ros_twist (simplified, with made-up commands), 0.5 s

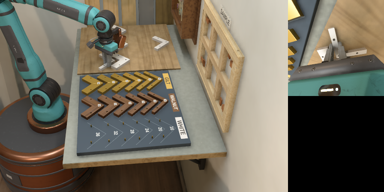R 402 -187 24, 0 0 -100, -61 79 0, 15. Camera 254 -1600 946, 18 76 -62, 97 -23 0

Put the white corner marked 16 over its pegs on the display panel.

twist: {linear: {x: 0.004, y: -0.014, z: 0.076}, angular: {x: 0.00, y: 0.00, z: 0.00}}
gripper: {position: 0.000}
